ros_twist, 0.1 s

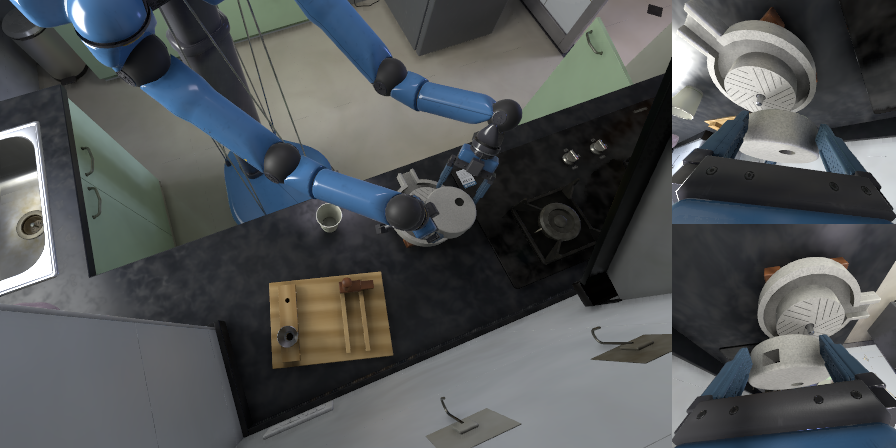R 735 70 173, 17 48 -86, -94 34 0, 94. L 737 196 171, 16 -55 -82, 95 31 -2, 94. Base. Camera 781 -318 1036, -23 23 -95, 70 71 0

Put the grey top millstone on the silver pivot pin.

right_twist: {linear: {x: -0.033, y: 0.008, z: -0.004}, angular: {x: -0.02, y: -0.01, z: -0.08}}
right_gripper: {position: 0.088}
left_twist: {linear: {x: -0.015, y: 0.004, z: -0.012}, angular: {x: -0.02, y: -0.04, z: -0.13}}
left_gripper: {position: 0.088}
cmd_vel: {linear: {x: 0.000, y: 0.000}, angular: {z: 0.00}}
